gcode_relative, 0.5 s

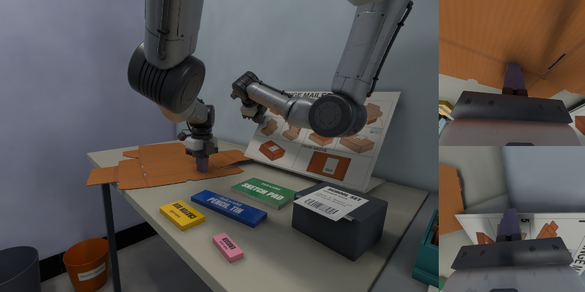R 451 -357 157, 15 -66 -73, -3 -74 67, 0. L 468 -81 15, 0 0 -100, -9 -100 0, 0. Base. Camera -85 368 260, 70 -67 -23, -69 -72 1

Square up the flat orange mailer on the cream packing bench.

T1 G91 G1 X-0.3 Y-2.2 Z-1.4
T2 G91 G1 X7.9 Y-5.3 Z18.7 A-0.7 B-2.8 C-1.2 S0.0
